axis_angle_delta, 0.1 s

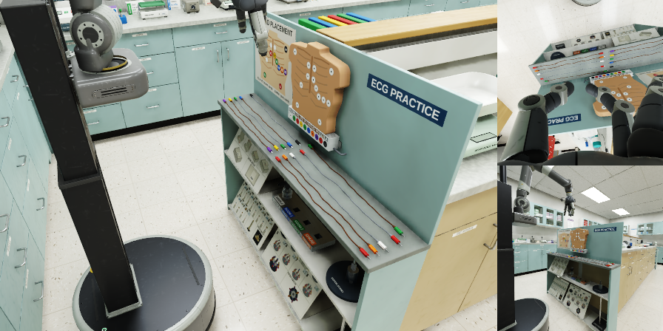R 453 -247 1292, 21 1 -98, 27 96 7, 20, tips 0 -23 176, 30 123 158, 0 21 178, -30 123 158. Base. Camera 5 -1159 1580, 33 76 -56, 91 -42 -2

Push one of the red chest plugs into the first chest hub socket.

position: 2.9 -0.1 0.9; rotation: 0.19 -0.60 -0.78 11.6; gripper: 2.1; thumb: 0.0 0.0 0.0; index: 0.0 0.1 -0.1; middle: 0.0 0.0 0.0; ring: 0.0 0.1 -0.1
